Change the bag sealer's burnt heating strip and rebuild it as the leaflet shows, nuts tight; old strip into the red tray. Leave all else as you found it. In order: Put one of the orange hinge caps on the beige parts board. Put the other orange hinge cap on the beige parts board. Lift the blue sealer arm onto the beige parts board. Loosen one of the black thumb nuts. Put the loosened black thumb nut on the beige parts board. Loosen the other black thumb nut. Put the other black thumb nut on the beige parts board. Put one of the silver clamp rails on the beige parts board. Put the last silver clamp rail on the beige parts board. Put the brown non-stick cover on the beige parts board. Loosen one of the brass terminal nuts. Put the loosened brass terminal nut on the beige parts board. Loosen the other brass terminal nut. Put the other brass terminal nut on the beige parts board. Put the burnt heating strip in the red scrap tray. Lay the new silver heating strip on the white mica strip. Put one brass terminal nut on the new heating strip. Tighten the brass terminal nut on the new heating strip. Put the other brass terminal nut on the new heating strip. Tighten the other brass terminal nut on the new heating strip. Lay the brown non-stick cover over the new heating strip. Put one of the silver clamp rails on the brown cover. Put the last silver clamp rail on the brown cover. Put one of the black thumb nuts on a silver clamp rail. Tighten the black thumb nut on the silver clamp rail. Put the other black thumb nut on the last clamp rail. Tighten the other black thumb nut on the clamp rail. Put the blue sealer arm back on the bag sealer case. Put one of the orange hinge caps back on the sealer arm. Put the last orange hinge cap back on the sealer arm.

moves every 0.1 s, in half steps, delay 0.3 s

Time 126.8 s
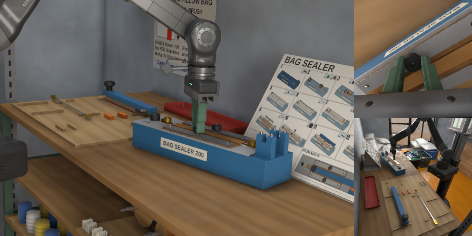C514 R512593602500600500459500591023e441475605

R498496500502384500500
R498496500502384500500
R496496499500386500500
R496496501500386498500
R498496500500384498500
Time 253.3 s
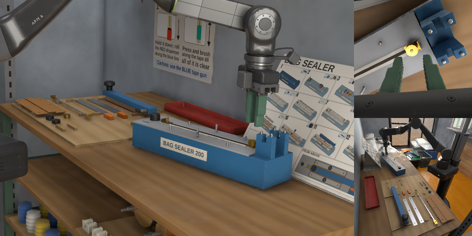C514 R544583584500600500540500408029e457492595

R498498500
R498508500
R498524500
R498536500
R496538501
R496532501
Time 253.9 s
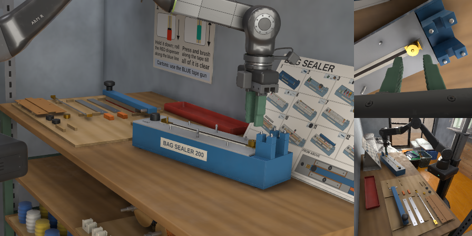C514 R544583584500600500540500408029e457492596

R496524501
R498516500
hold
hold
R496496499500500498472
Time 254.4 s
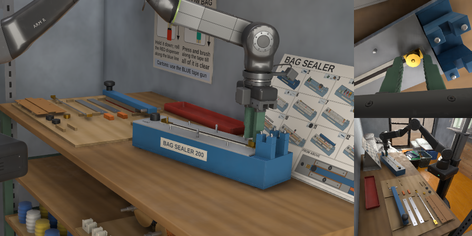C514 R544593584500600500540500408029e460496596

hold
hold
hold
hold
hold
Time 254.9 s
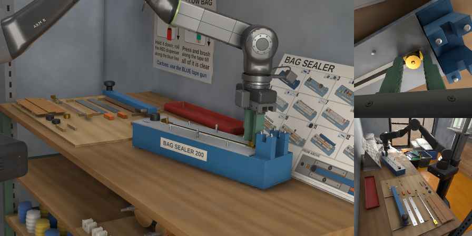C514 R544593584500600500540500408027e460496596

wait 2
R498498500500452500500
R498498500500404500500
R498498500500388500500
R498498500500386500500
R498498500500386500500
R499498502500386500500
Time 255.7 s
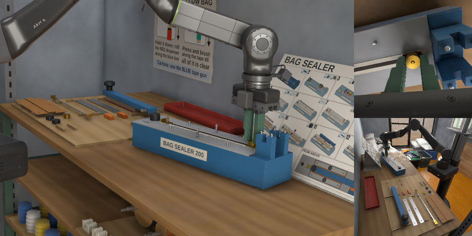C514 R544593584500600500570500428020e460496596

R499498502500386500500
R496498501500388500500
R496498501500388500500
R496500501500386500500
R496500501500386500500
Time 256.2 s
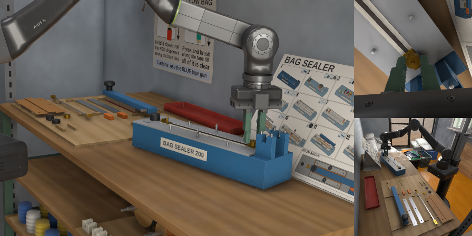C514 R544593584500600500596500529020e460496596

R496500501500386500500
R496500501500386500500
R496500501500386500500
R496500501500388500500
R496500499500388500500
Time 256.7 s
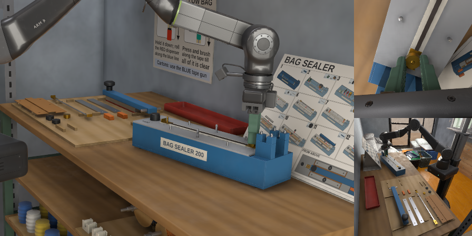C514 R544593584500600500518500598020e460496596

R496500499500386500500
R496500499500386500500
R496500499500386498500
R496500499500386498500
R498500499500388500500
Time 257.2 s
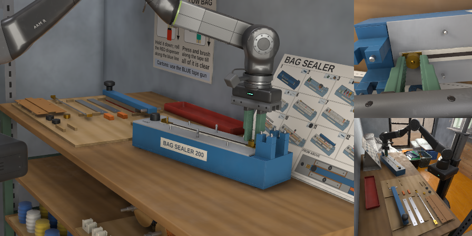C514 R544593584500600500421500561020e460497596

R498500499500388500500
R498500499500386498500
R498500499500386498500
R498500499500386498500
R498500499500394500510
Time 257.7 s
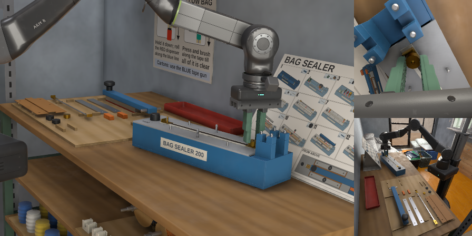C514 R544593584500600500409500458020e460496596

R498500499500436500509
R500500500500478498500
hold
hold
hold
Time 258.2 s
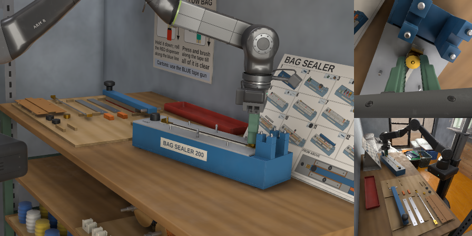C514 R544593584499600500480500402020e460496596

R496496499500510500500
R496496499500548500500
R498498499500588500500
R498498499500606500500
R496498501500610500500
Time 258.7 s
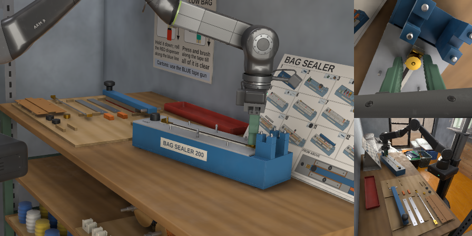C514 R544594584500600500479500402029e460496596

R496498501500610500500
R498498500500610500500
R498498499500610500500
R498498499500608500500
R496496501500608500500
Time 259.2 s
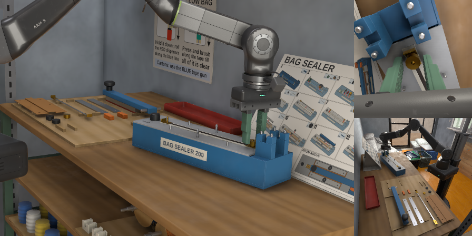C514 R544594584500600500408500462029e460496596

R496498501500610500500
R498498500500610500500
R498498499500610500500
R498498499500610500500
R496498501500608500500
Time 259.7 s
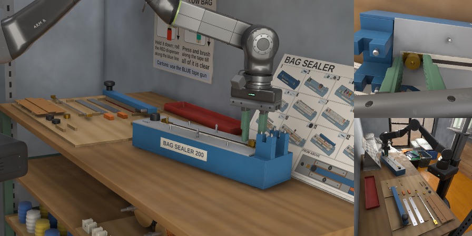C514 R544594584500600500421500562029e460496596

R496498501500608500500
R498496500500610500500
R498498500500610500500
R498498499500610500500
R498498499500610500500
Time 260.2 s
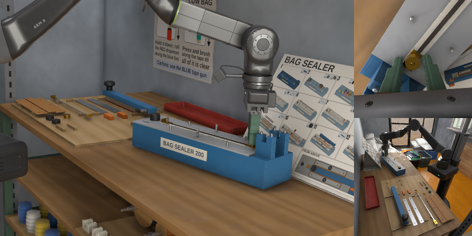C514 R544594584500600500515500599029e460496596

R496498501500610500500
R496498501500608500500
R498496500500608498500
R498498499500610498500
R496498501500610500500
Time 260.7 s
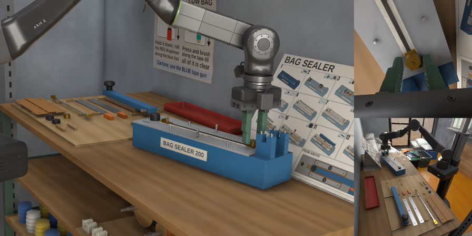C514 R544594584499600500594501535029e460497596

R498498500502610500500
R498498500500602500472
R498498499500562500500
hold
hold
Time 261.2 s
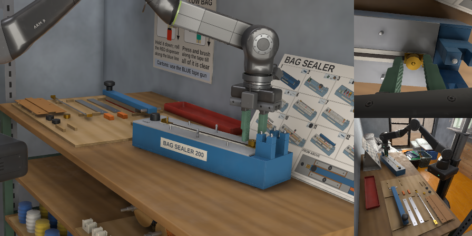C514 R544594584500600500577500436029e460496596

R496496499500500500500
hold
hold
hold
R496496501500454498500
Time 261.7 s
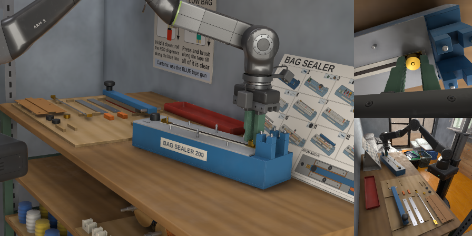C514 R544594584500600500556500417020e460496596

R496496501500406498500
R496496499500390500500
R498496499500390500500
R498496499500390500500
R498498499500390500500
R498498499500392498500
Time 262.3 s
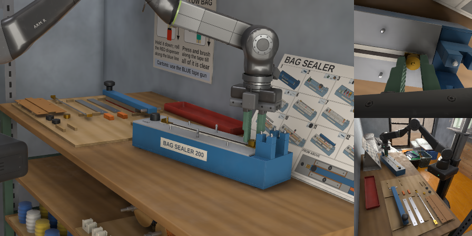C514 R544594584500600500592500460020e460496596

R498498500500392498500
R498498500500390498500
R498498500500390500500
R498498500500390500500
R498498500500390498500
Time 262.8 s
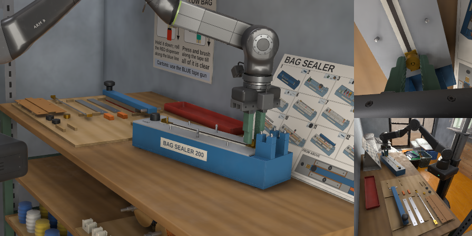C514 R544594584500600500580500560020e460496596

R498498500500390498500
R498498500500390498500
R498498500500390500500
R498498500500390500500
R498498500500392498500
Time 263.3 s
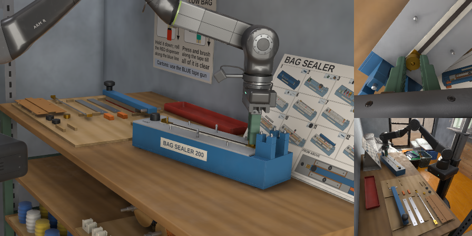C514 R544594584500600500497500600020e460497596

R498498500500392498500
R498498500500390500500
R498498500500390500500
R498498500500390500500
R498498500500390500500
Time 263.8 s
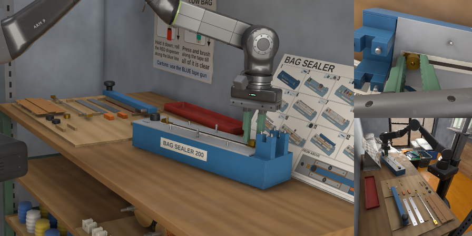C514 R544594584500600500407500537020e460496596

R496498501500390500500
R496498501502390500500
R496498501502390500500
R496498501500398500510
R496498501500438500509
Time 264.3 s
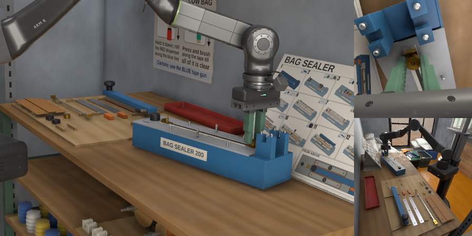C514 R544594584500600499422500437020e460496596

R496498501502480500500
hold
R498498499500508500500
R498498499500548500500
R498498499500590500500
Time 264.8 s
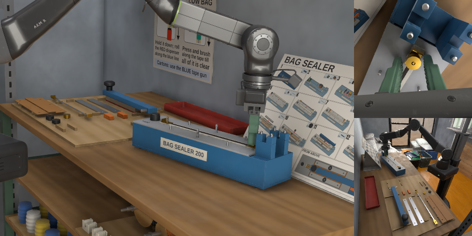C514 R544594584500600500481500402030e460496596

R498498499500606500500
R498498500500608500500
R498498500500610500500
R496496501500610500500
R496496501500610500500
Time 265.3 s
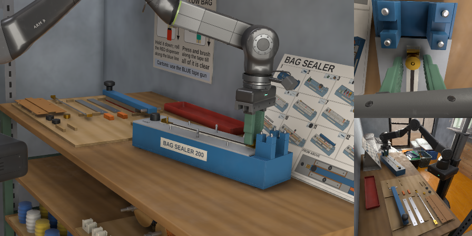C514 R544594584500600500431500427029e460496596

R498498500500610500500
R498500499500608500500
R498498499500608500500
R496496499500610500500
R496498501500610500500
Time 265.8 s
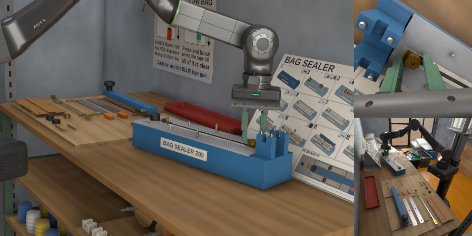C514 R544594584500600500403500524029e460496596

R498498500500610500500
R498498500500610500500
R498498499500608500500
R496498501500608500500
R496498501502610500500
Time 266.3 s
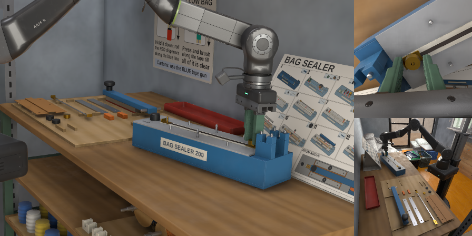C514 R544594584500600500473500596029e460496596

R498498500502610500500
R498496499500610500500
R498498499500610500500
R498498500500608500500
R496498501500608500500
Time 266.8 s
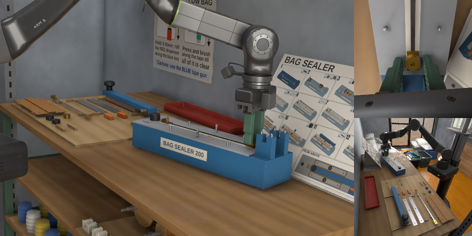C514 R544594584500600500571500571029e460496596

R496498501500610500500
R498496499500610500500
R498498499500610500500
R498498500500602500472
R496498501500562498500
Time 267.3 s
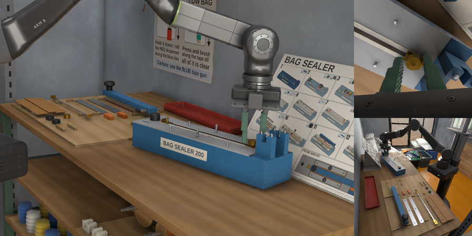C514 R544594584500600500596500473029e460496596

R496498501500520498500
hold
hold
R498498500
hold
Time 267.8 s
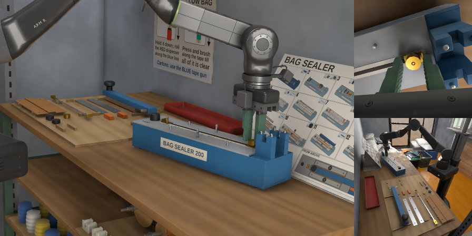C514 R544594584500600500556500417021e460496596

hold
R498498500500454500500
R498498500500406500500
R498498500500392500500
R498498500500392500500
R498498500500390500500
R498498500500390500500
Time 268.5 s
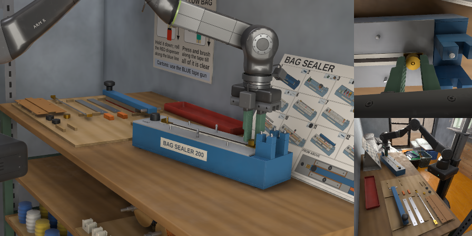C514 R544594584500600500581500442020e460496596

R498498500500390500500
R498498500500390500500
R498498500500390500500
R496498501500390500500
R496498501500392500500
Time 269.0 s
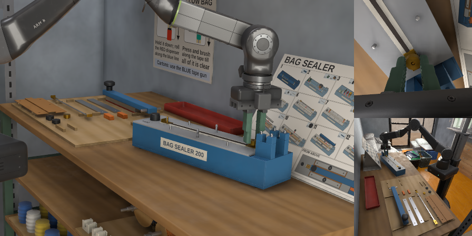C514 R544594584500600500591500542020e460496596

R496498501500392500500
R498498500500390500500
R498498500500390500500
R498498500500390500500
R498498500500390498500
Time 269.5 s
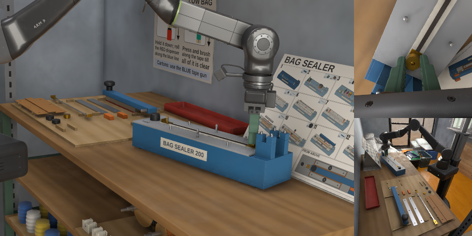C514 R544594584500600500508500600020e460496596

R498498500500390498500
R498498500500390500500
R498498500500390500500
R498498500500392500500
R498498500500392500500
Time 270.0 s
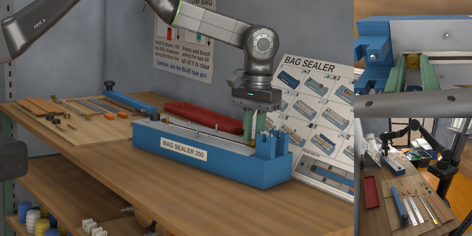C514 R544593584500600500417500556020e460496596

R498498500500390500500
R498498500500390500500
R498498500502390500500
R498498500502390500500
R498498500500398498510
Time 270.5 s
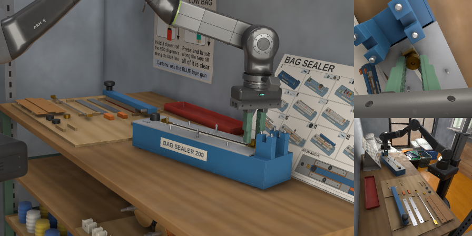C514 R544593584500600500411499455020e460497596

R498498500500438498509
R498498500502480500500
hold
R496498499500508500500
R496498499500546500500
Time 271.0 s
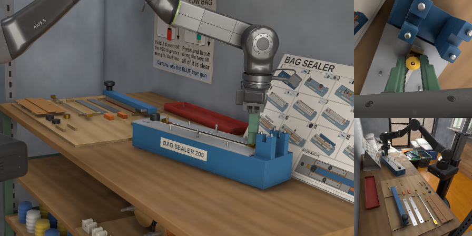C514 R544593584500600499480499402020e460496596

R498498499500588500500
R498498499500608500500
R498498500500610500500
R496496501500610500500
R496498501500610500500
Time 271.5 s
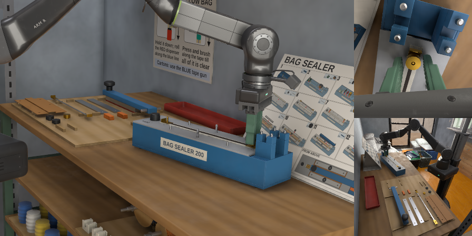C514 R544594584500600500448500414029e460496596

R498498499500608500500
R498498499500608500500
R498498500500610500500
R496498501500610500500
R496498501500610500500
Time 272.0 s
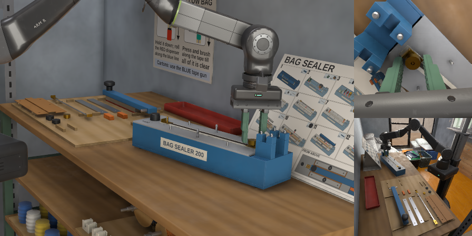C514 R544594584500600500400500503029e460496596

R498496499500610500500
R498498499500608500500
R498498500500608500500
R498498500500610500500
R496498501500610500500
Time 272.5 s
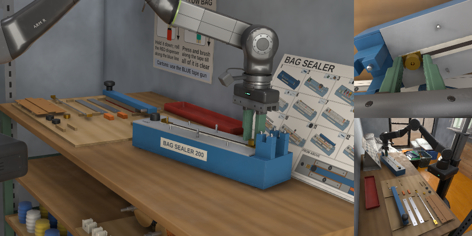C514 R544593584500600500454500589029e460496596

R496498499502610500500
R498498499502610500500
R498498499500610500500
R498498500500608500500
R496496501500608500500
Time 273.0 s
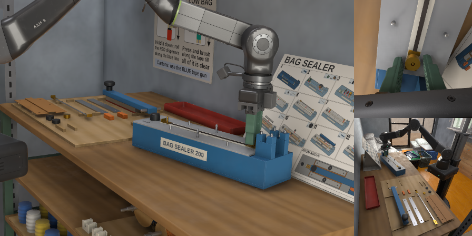C514 R544594584500600500554500584029e460496596

R498496500500610500500
R498498500500610500500
R496500501500610500500
R496498501500610500500
R498496499500602500472
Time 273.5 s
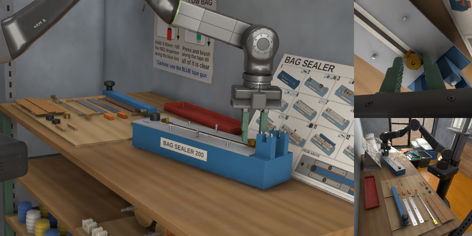C514 R544593584500600500600500494029e460496596

R498498499500562498500
R498498500500520498500
R498498500
hold
hold
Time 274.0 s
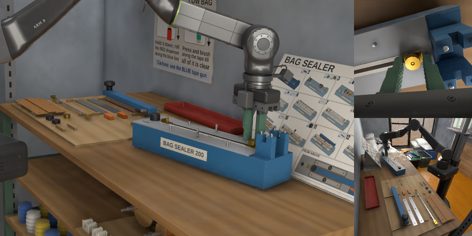C514 R544594584500600500557500418020e460496596

R498498500500452500500
R498496500500406500500
R498498500500392500500
R498498500500390500500
R498498500500390500500
R498496500500392500500
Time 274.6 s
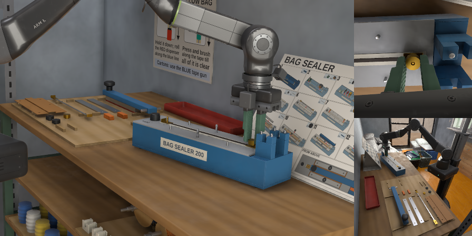C514 R544594584500600500581500442020e460496596

R498498500500392500500
R496498501500390500500
R496498501500390500500
R496496501500390500500
R496498501500390500500
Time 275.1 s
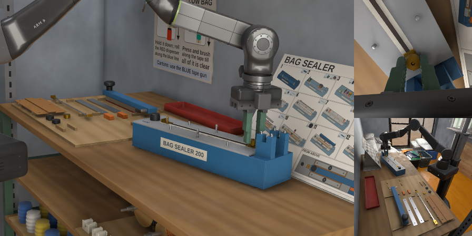C514 R544594584500600500591500542020e460496596

R496498501500390500500
R496498501500390500500
R496498501500390500500
R496498501500390500500
R496498501500392500500
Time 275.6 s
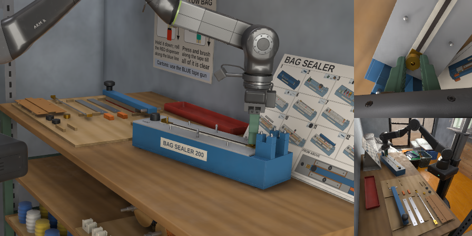C514 R544594584500600500508500600020e460496596

R498498499500392500500
R498498499500390500500
R498498499500390500500
R498498500500390500500
R498498500500390498500
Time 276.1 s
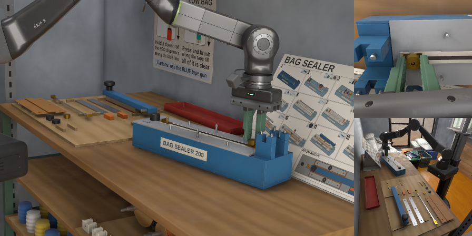C514 R544593584500600500417500556020e460496596

R498498500500390498500
R498498500500390500500
R498498500500392500500
R498498500500392500500
R498498500500398500510
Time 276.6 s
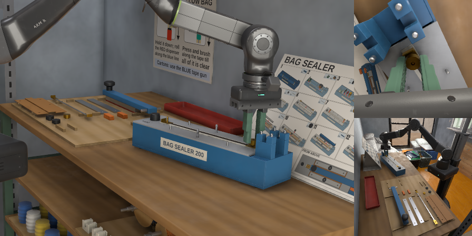C514 R544593584500600500411500455020e460496596

R498498500502436500509
hold
hold
R496496499500508498500
R496496499500548498500
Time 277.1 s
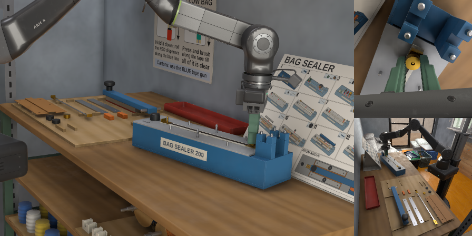C514 R544593584500600500480500402026e460496596

R498498499500590500500
R498500500500608502500
R498498500500610500500
R496496501500610500500
R496496499500610500500
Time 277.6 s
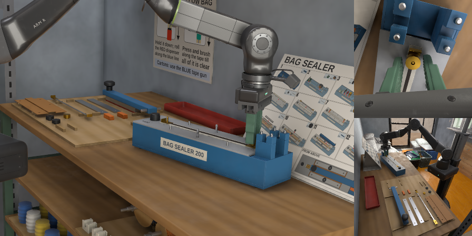C514 R544593584500600500448500415029e460496596

R498498499500612500500
R498498499500612500500
R498498500500610500500
R498498500500610500500
R496498501500612500500
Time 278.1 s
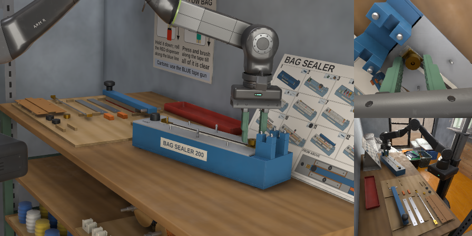C514 R544593584500600500400500505029e460496596

R496498499500612500500
R498498500500610500500
R498498500500610500500
R496498501500610500500
R496498499502610500500
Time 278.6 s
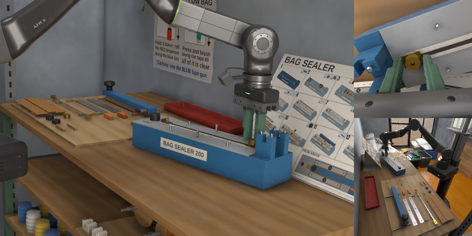C514 R544593584500600500457500590029e460496596

R498498499502612500500
R498496499500612500500
R498498500500610500500
R496498501500610500500
R496498501500612500500
